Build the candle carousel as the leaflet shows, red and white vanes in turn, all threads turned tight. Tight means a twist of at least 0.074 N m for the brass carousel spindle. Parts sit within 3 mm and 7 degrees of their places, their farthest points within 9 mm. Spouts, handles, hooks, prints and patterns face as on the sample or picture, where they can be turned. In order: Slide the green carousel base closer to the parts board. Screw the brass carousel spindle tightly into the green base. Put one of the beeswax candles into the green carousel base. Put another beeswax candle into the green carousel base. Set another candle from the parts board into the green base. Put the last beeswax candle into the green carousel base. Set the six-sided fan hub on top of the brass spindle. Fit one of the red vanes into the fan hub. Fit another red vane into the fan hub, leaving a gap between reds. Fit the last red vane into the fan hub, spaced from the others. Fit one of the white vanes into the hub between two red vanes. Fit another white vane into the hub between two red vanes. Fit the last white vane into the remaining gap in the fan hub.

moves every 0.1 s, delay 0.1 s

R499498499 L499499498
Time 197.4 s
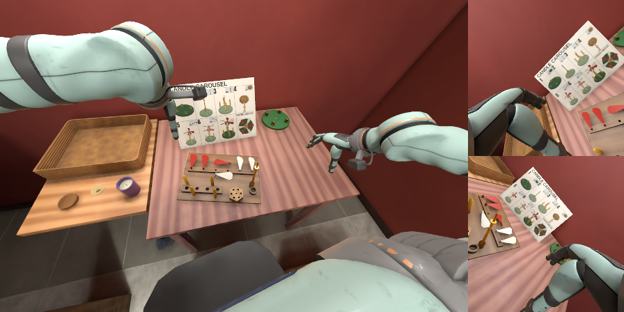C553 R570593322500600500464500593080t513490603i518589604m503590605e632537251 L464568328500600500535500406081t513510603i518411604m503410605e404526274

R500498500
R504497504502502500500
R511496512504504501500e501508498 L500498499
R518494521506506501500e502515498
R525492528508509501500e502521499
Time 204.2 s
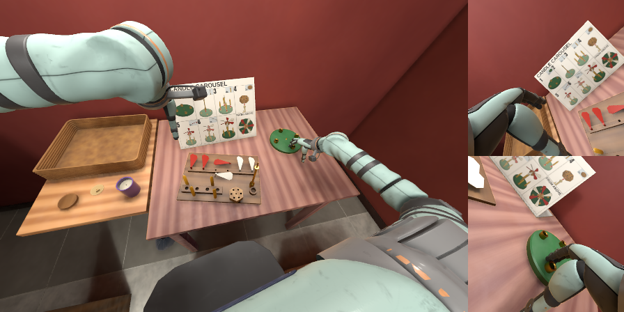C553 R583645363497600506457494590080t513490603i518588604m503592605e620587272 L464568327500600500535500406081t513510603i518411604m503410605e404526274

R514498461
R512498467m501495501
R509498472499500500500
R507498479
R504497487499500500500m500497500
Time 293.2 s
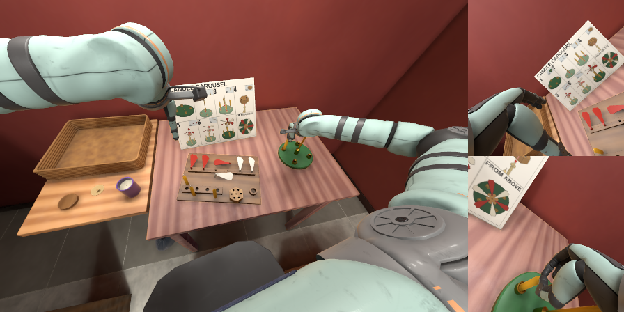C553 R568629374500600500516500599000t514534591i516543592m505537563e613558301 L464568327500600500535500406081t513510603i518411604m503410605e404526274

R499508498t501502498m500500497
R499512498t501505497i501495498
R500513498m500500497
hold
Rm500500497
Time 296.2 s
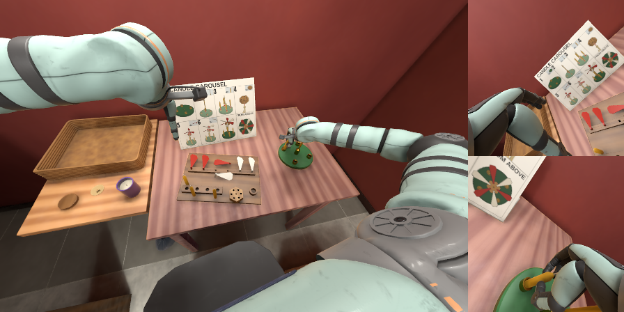C553 R569636375500600500516500599006t514523591i516546592m505537562e613562301 L464568327500600500535500406081t513510603i518411604m503410605e404526274

Rt501507498i501496497m500500497
Rt501507498i501495497
Rm500500497
Rt500507497i501493497m500500497
hold
Rm500500497
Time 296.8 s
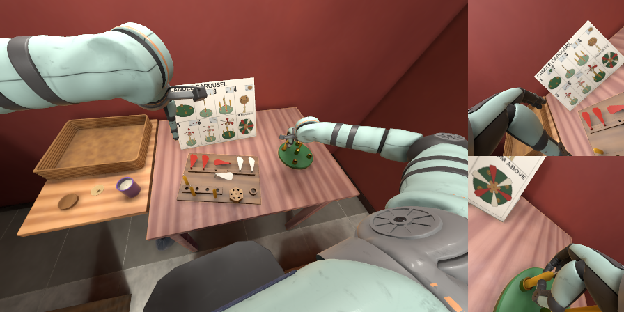C553 R569636375500600500516500599003t514526590i516546591m506537558e613562301 L464568327500600500535500406081t513510603i518411604m503410605e404526274

hold
Rt501504499i501495498m500500499
Rt500501500i500499500m500500501
Rt500499500i500501500
R500498499t500498500i500502500
Rt500497499i500502499m500500501
Rt500497500i500503500
Rt499495500i499508500m500500502
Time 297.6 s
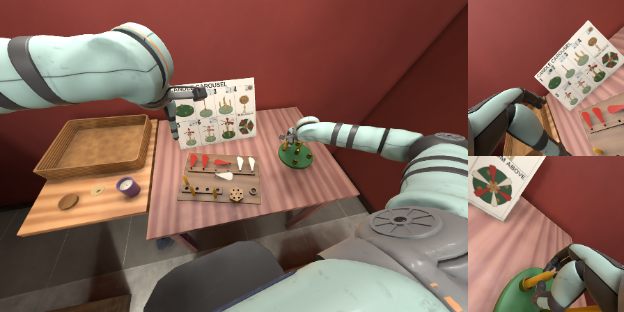C553 R569636375500600500516500599008t514523590i515549592m506537557e613562301 L464568327500600500535500406081t513510603i518411604m503410605e404526274

Rt500497500m500500503
Rt500501500m500500504
hold
Ri500501500
hold
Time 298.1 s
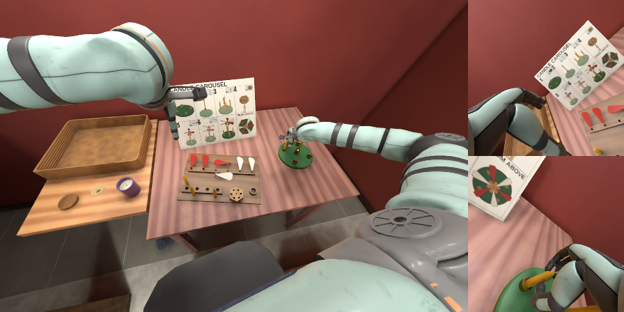C553 R569636375500600500516500599012t514522591i515556592m506537562e613562301 L464568327500600500535500406081t513510603i518411604m503410605e404526274

R499497499
R499496499
R500494498
R500489498
R498482498
R494473497
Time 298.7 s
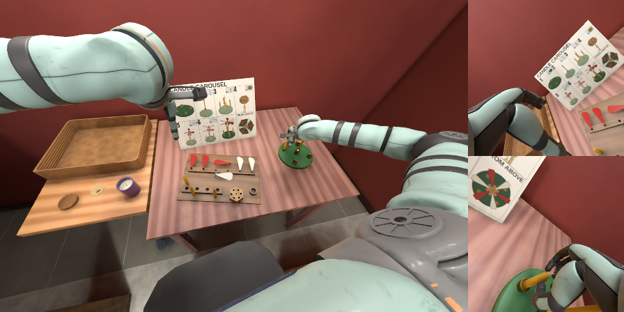C553 R569631374500600500516500599012t514522591i515557592m506537562e613559301 L464568327500600500535500406081t513510603i518411604m503410605e404526274

R484470492500498500500
R468476485500493499500
R455484480500488500500
R451491477500485500500
R451494477500484500500e488508512
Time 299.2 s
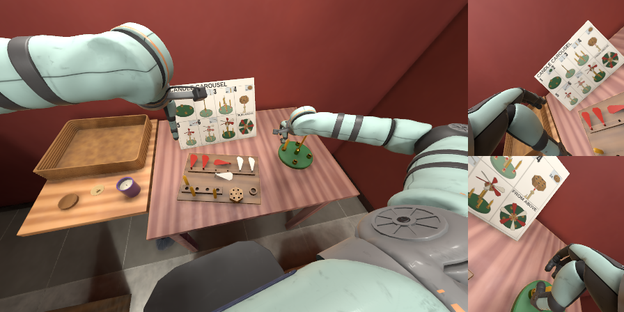C553 R551621367500600500501500600012t514522591i515557592m506537562e612557303 L464568327500600500535500406081t513510603i518411604m503410605e404526274

R450497477500484500500
R449498477500484501500
R450499476499484501500
R450499476500483500500
R450500477500483500500
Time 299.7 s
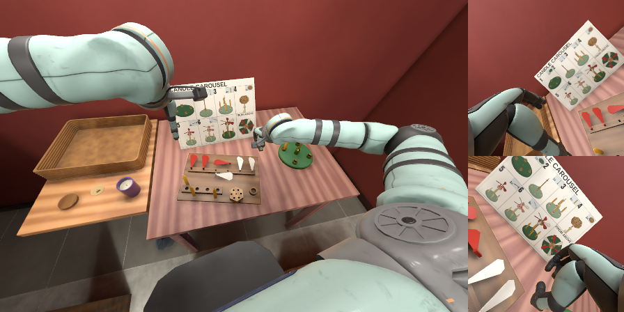C553 R524621354501600501470500595012t514522591i515557592m506537562e602565311 L464568327500600500535500406081t513510603i518411604m503410605e404526274

R450501477500484500500
R450502477500484501500
R450502477500484501500
R450502477500484500500e464512514
R451503476500484500500
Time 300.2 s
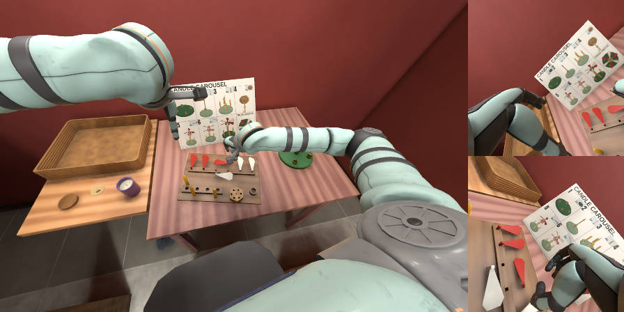C553 R496623342501600501443500582012t514522591i515557592m506537562e584575319 L464568327500600500535500406081t513510603i518411604m503410605e404526274

R451503477500483501500
R450504477499483501500
R450504477500484500500
R453505478500484500500
R460504481500484501500
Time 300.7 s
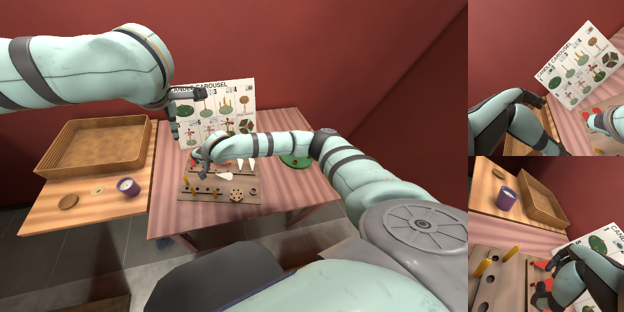C553 R470626330501600500420500560012t514522591i515557592m506537562e562581322 L464568327500600500535500406081t513510603i518411604m503410605e405526274

R468504484500484501500
R477503488500486501500
R486502493500489501500
R494501497
hold
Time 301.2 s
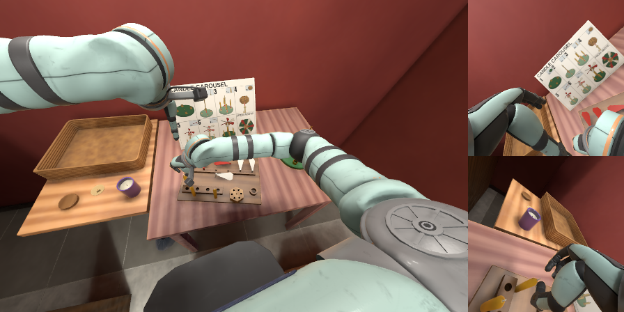C553 R458628325500600500409500541012t514522591i515557592m506537562e554581322 L464568327500600500535500406081t513510603i518411604m503410605e405526274

R500498499500500500500
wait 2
R501499499
hold
R502499499
R502499499
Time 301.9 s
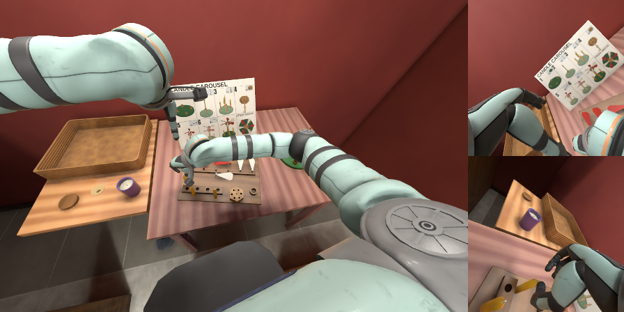C553 R458628325500600500409500541012t514522591i515557592m506537562e554581322 L464568327500600500535500406081t513510603i518411604m503410605e405526274

hold
hold
R500504499
R500510499
R500513499
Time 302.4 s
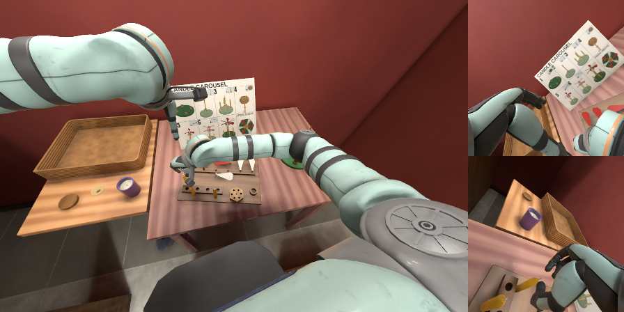C553 R459630325500600500409500541012t514522591i515557592m506537562e554583322 L464568327500600500535500406081t513510603i518411604m503410605e405526274

R500513499
R500512499
R500511499
R500509499
R500505499
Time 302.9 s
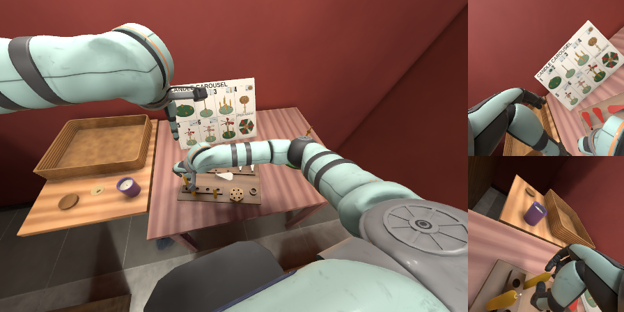C553 R459638325500600500409500541012t514522591i515557592m506537562e554587319 L464568327500600500535500406081t513510603i518411604m503410605e405526274

hold
R501500499
Rt500502500i500497500
Rt500505500i500495500
Ri500495500
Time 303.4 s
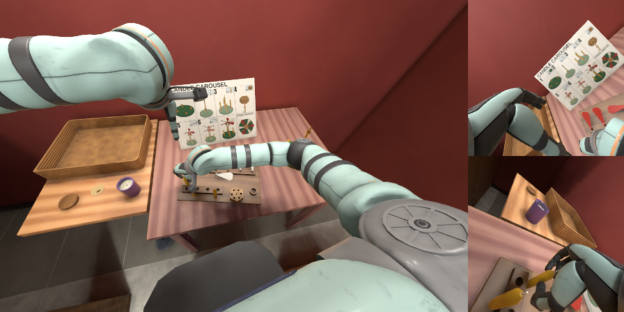C553 R459639325500600500409500541010t514523591i515555592m506537562e554587319 L464568327500600500535500406081t513510603i518411604m503410605e405526274

R500498499i501495500
Ri501495500
Rt501501500i501495500
Rt500498499i500499499
Rt500501498i500498498
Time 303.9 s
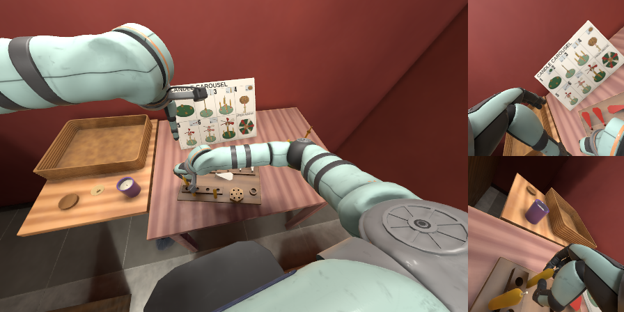C553 R459639325500600500409500541004t515526591i516549592m506537562e554587319 L464568327500600500535500406081t513510603i518411604m503410605e405526274

Rt500504497i500496497m500500497
hold
Rt501505499i501495499
Rt501504500i501496499m500500497
Rt500502500i500498499
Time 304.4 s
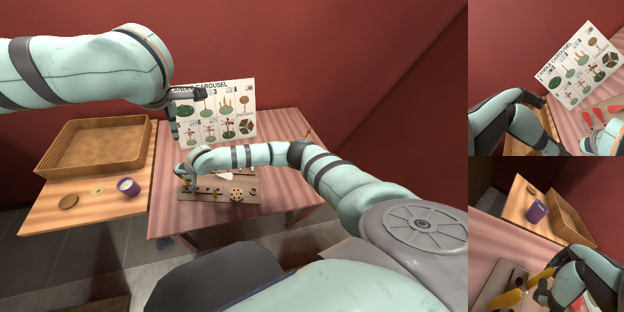C553 R459639325500600500409500541002t515527590i516548591m506537559e554587319 L464568327500600500535500406081t513510603i518411604m503410605e405526274

Ri500498499m500500497
hold
hold
Rm500500501
R500498499
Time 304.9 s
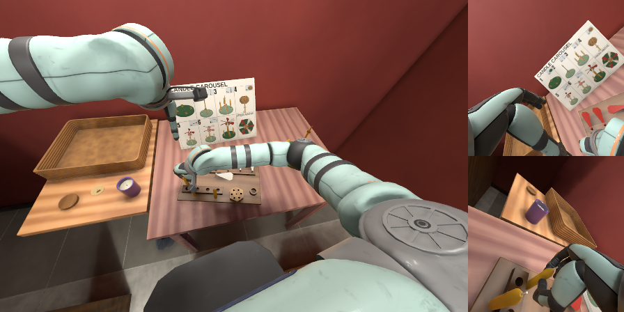C553 R459639325500600500409500541003t514527590i515548592m506537557e554587319 L464568327500600500535500406081t513510603i518411604m503410605e405526274

hold
hold
R500498499
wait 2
Rt500501500i500499500
Rt500499500i500499500
Ri500501500
Rt500498500i500502500
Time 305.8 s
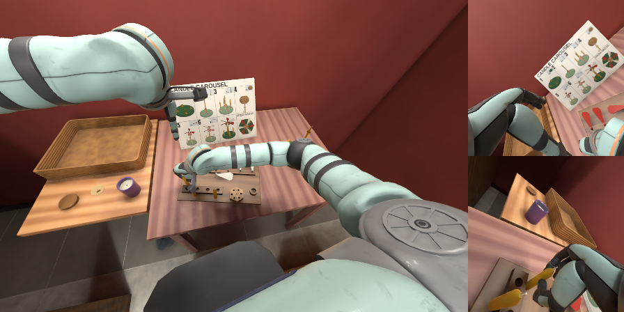C553 R458639325500600500409500541004t514526590i515548592m506537557e554587319 L464568327500600500535500406081t513510603i518411604m503410605e405526274

Rt500498500i500503500
Rt500497500i500503500
Ri499505499m500500502
Rt500499500m500500504
Rm500500504
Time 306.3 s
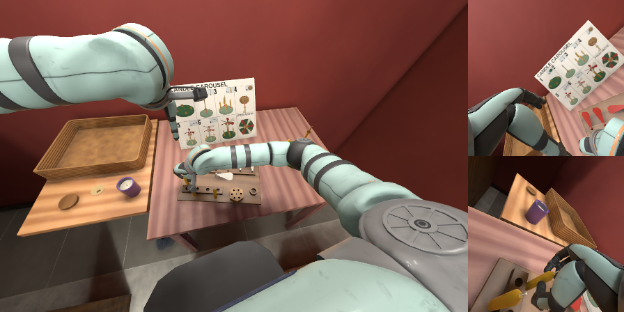C553 R458639325500600500409500541010t514523590i515554591m506537559e554587319 L464568327500600500535500406081t513510603i518411604m503410605e405526274

Rm500500503
hold
hold
R500498499498500501500t501501500m499500501
R500497500494500503500
R501496500491500504500t500501500m500500501
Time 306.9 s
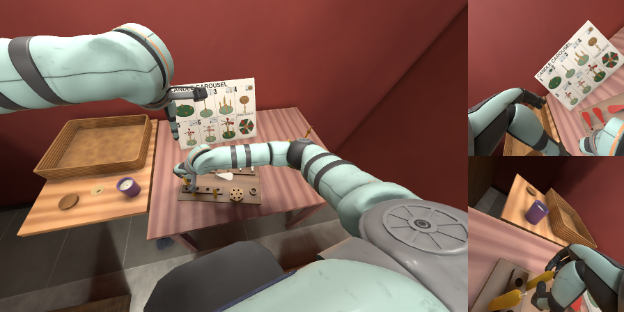C553 R458638325499600498409500541010t514523590i515555591m505537562e554587319 L464568327500600500535500406081t513510603i518411604m503410605e405526274

R501496500489500505500
R501496499491500504500
R501497499496500502500
hold
hold
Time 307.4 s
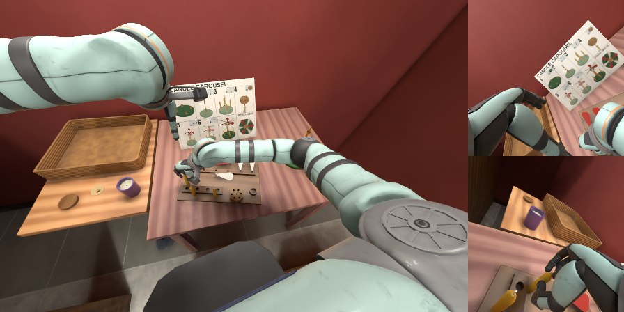C553 R458637325493599484409500541009t514524590i514555591m505537562e557586320 L464568327500600500535500406081t513510603i518411604m503410605e405526274

Rt500505500i500495500
hold
hold
Ri500495500
Rt500496500i500497500
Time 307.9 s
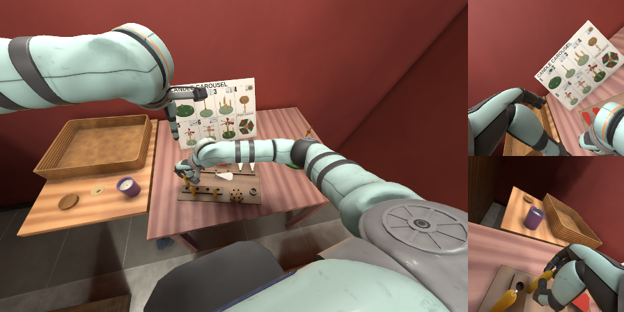C553 R458637325493599484409500541003t514528591i515550592m506537562e557586320 L464568327500600500535500406081t513510603i518411604m503410605e405526274

Rt500499499i500498499m500500499
Rt501502498i501498498m500500497
Ri501497498
Rt501505498i501496498m500500497
Rt500504499m500500497
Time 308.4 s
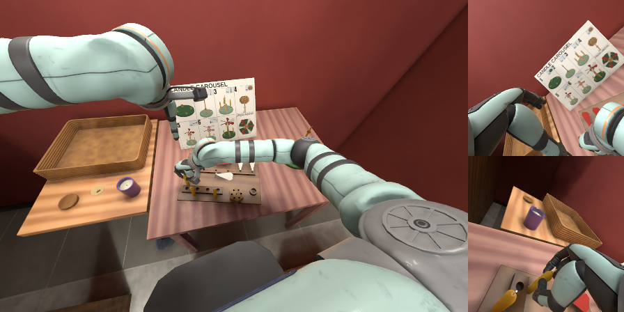C553 R458637325493599484409500541003t515527590i516548591m506537559e557586320 L464568327500600500535500406081t513510603i518411604m503410605e405526274

Ri500496499
Rt500502500i500498500m500500497
hold
R500494499m500500499
R500487499t500503499i500497499
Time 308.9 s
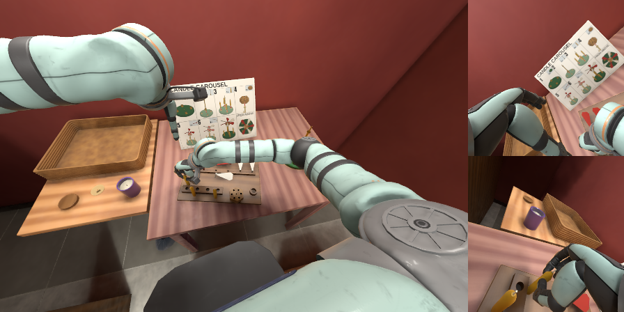C553 R458637325493599484409500541003t514527590i515548592m506537556e557586320 L464568327500600500535500406081t513510603i518411604m503410605e405526274

R506481499500503500500
R516477499500507500500
R530477499500510500500
R543481499500511500500
R550485499500511500500i501496498
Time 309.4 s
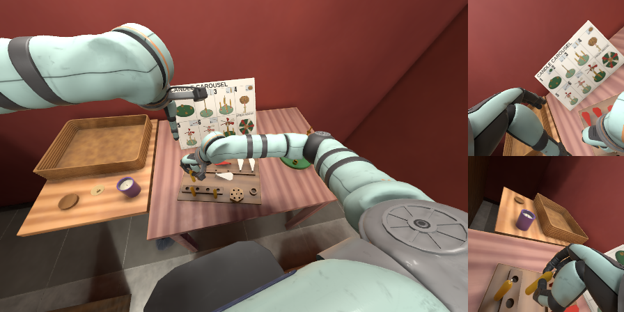C553 R471626325490599486415499553003t514527590i515548592m506537556e569581321 L464568327500600500535500406081t513510603i518411604m503410605e405526274

R552488499500512500500t501504499e548486492
R553491500500512500500t501505498i501495497m500501499
R553493501500511499500m500501498
R553494501500511499500t501506498i501494497
R553494501500511500500m500500498
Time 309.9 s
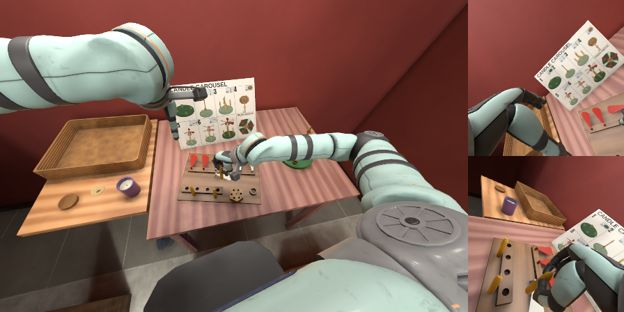C553 R499622326487599489429499570003t515527591i515548592m506538554e596573313 L464568327500600500535500406081t513510603i518411604m503410605e404526274

R553495502500511500500
R553496503500512499500
R553497503500512499500
R552497503500511499500
R552497504500511500500
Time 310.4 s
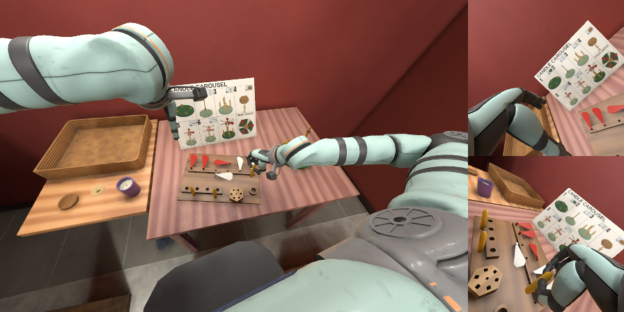C553 R528620328485599492446498584003t515527591i515548592m506537553e617555297 L464568327500600500535500406081t513510603i518411604m503410605e404526274

R552498506500512500500t500505498i501495497
R552499507500511499500t500504498
R551499508500511499500t500503499i500497499m500500501
R551499509500512500500m500500502
R551500510501512500500i500496498
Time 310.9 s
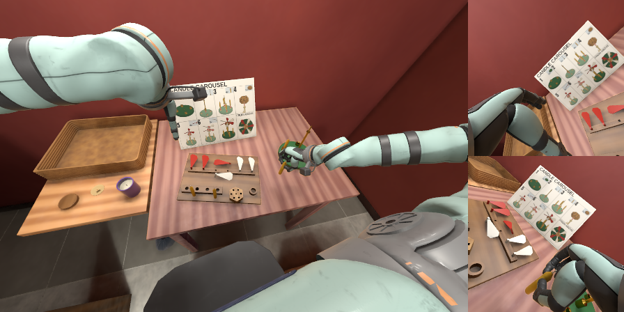C553 R559620334483598496467498594003t514527591i515548592m506537554e621530284 L464568328500600500535500406081t513510603i518411604m503410605e404526274

R551501512501511499500i501497498m500500502
R550502514500511499500i501496498
R549504517500512500500t501504498
R547505520501512499500t501505498i501495497m500500499
R543506525501512499500m500500498
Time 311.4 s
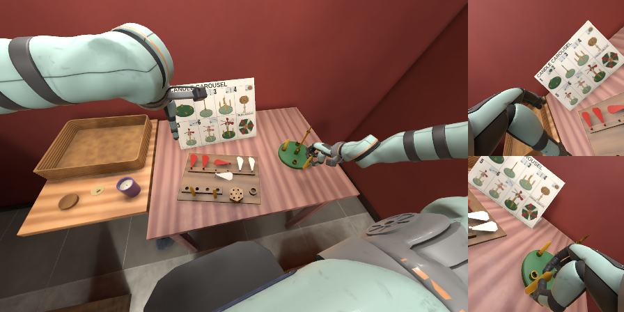C553 R584623343483599499486498599003t515527591i516548592m506537555e620523281 L464568328500600500535500406081t513510603i518411604m503410605e404526274

R538508531501511499500t500506498i501494497
R528510534501511499500m500500498
R516510535501512500500
R505509529500512500500
R497507522500512499500
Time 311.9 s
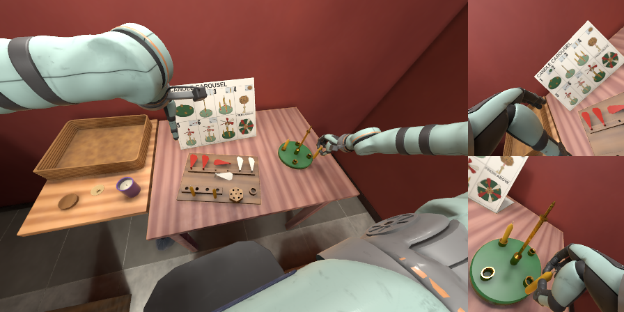C553 R597628361483598503508498600003t514527591i516548592m506537553e622536285 L464568327500600500535500406081t513510603i518411604m503410605e404526274

R495503513501509499500
R497500505
Rt501504498i501496497
Rt501503499i500497498m500500501
R499498498m500500502
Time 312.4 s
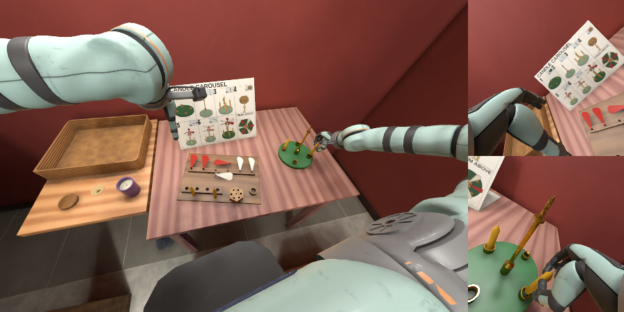C553 R596630365484599505516497599003t514527591i516548592m506537553e623540286 L464568327500600500535500406081t513510603i518411604m503410605e404526274

Rm500500503
hold
R498498498
hold
hold
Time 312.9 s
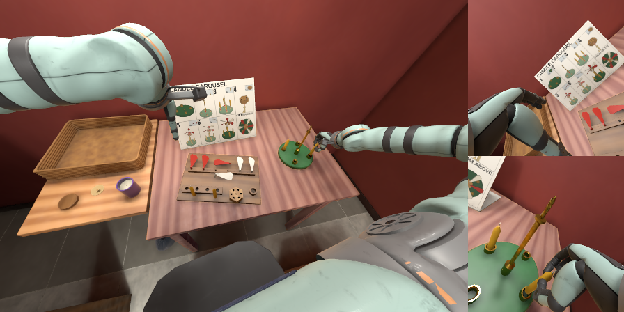C553 R596630365484599505516497599003t515527591i515548592m506537556e623540286 L464568327500600500535500406081t513510603i518411604m503410605e404526274

hold
R501500499500500498500m500500501
R501502499500501497500
R500504498
R499505498m500500499
R500506499
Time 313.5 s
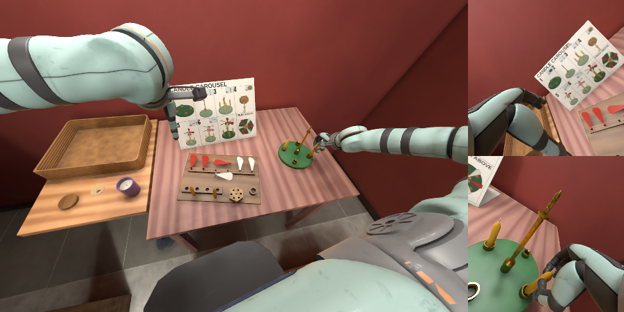C553 R596632365487599505516497599003t515527591i515548592m506537556e623543287 L464568327500600500535500406081t513510603i518411604m503410605e404526274

R500507499
R499508498t500504498i501496498
R499507498t500505498i501495498m500500499
Rt500506498m500500498
R500501499t500507497i501494497
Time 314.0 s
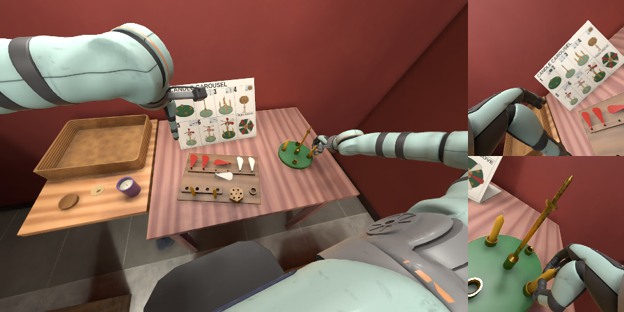C553 R596635365486599505517497599003t515527590i516548591m506537554e623546287 L464568328500600500535500406081t513510603i518411604m503410605e404526274

Ri501493497
hold
R500501499t500509496i501492495
R500504499499499501500t501512494i502489493
R500508498498499502500t501513494i502488493
R500507498i502488493
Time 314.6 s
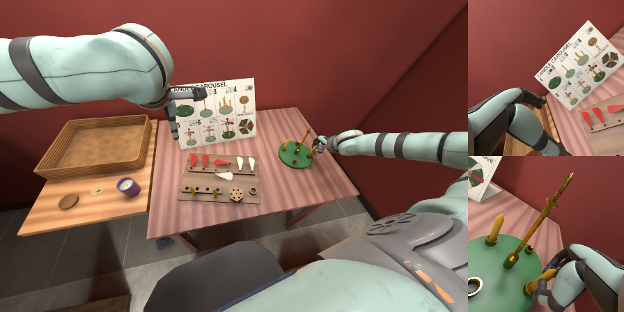C553 R597637365485599504516498599003t515527590i517548591m506537553e623547288 L464568328500600500535500406081t513510603i518411604m503410605e404526274

R500504499
R500503499
R499504499
hold
hold
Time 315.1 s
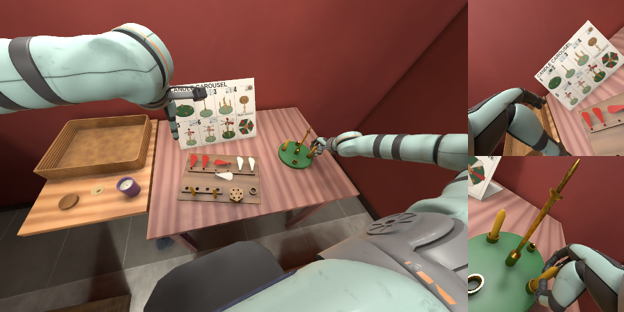C553 R597638365485599504516499599002t514528590i517548591m506537553e623548289 L464568328500600500535500406081t513510603i518411604m503410605e404526274

hold
R500499500
hold
hold
hold
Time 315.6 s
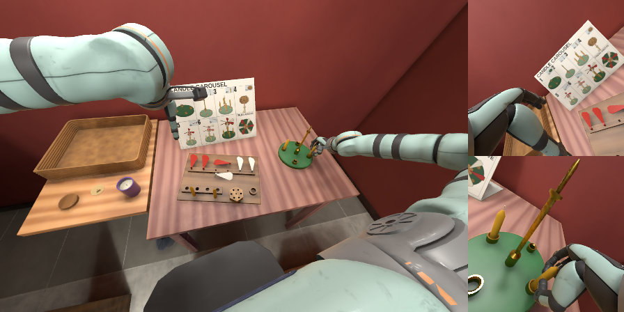C553 R596638365485599503516499599002t514527590i517548592m506537553e623548288 L464568328500600500535500406081t513510603i518411604m503410605e404526274

R499498499
hold
hold
Rt503513494
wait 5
R499499498t502508497i500493496
R500502498t500501499i500499499
R500503498t500499500i500501500
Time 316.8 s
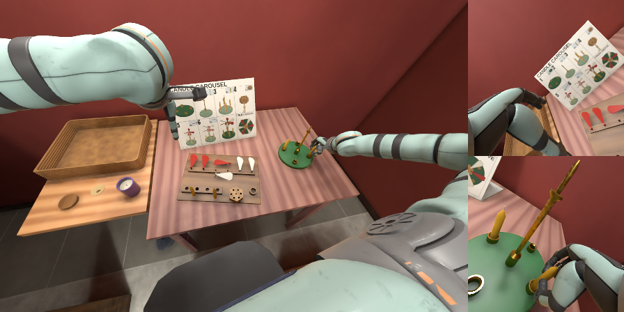C553 R596638365485599504516499599003t514527590i516548592m506537553e623548288 L464568327500600500535500406081t513510603i518411604m503410605e404526274

R500503498t500498500i501502500
Rt500497500i500502500
Rt500497500i500503500
Rt500494501i499507500m500499503
Rt500497500i498506500m500500505
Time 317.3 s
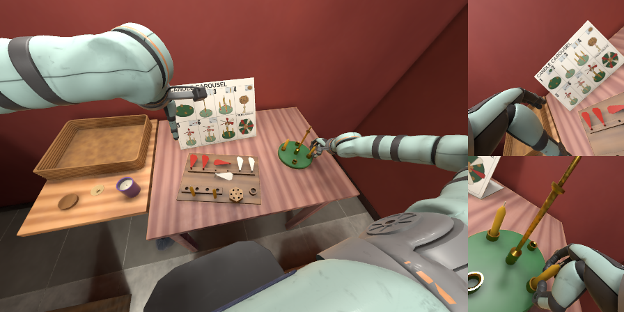C553 R596640365485599503516499599009t514523590i517552592m506537554e622549288 L464568327500600500535500406081t513510603i518411604m503410605e404526274

Rm500500505
Rt501501500m500500505
R500498498m500500504
Rm500500503
R499497499
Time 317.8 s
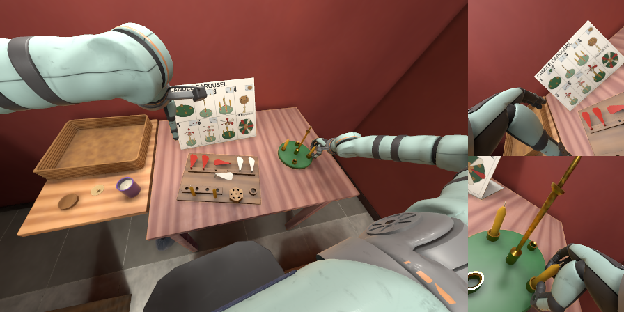C553 R596639364485599503516499599012t514522590i515556592m506537561e623549288 L464568327500600500535500406081t513510603i518411604m503410605e404526274

R499496499m500500501
R499494498
R500489498
R500482499
R499471499
